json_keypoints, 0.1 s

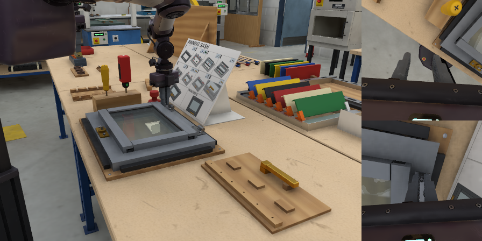R 567 -39 59, 0 0 -100, 97 -25 0, 8. L 384 247 267, 0 0 -100, -1 -100 0, 40. Base. Camera -361 -764 452, 76 53 -37, 57 -82 0
{"right": {"points": [567.0, -39.2, 179.2, 553.4, -35.9, 59.2, 580.3, -43.0, 59.1]}, "left": {"points": [384.4, 246.7, 387.4, 383.8, 217.2, 267.3, 384.4, 277.1, 267.5]}, "base": [0.0, 0.0, 0.000]}

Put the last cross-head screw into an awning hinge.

{"right": {"points": [566.8, -39.0, 174.5, 557.1, -36.7, 54.5, 576.5, -41.8, 54.5]}, "left": {"points": [384.5, 247.0, 387.3, 384.0, 217.6, 267.2, 384.6, 277.4, 267.4]}, "base": [-0.1, 0.1, 0.000]}
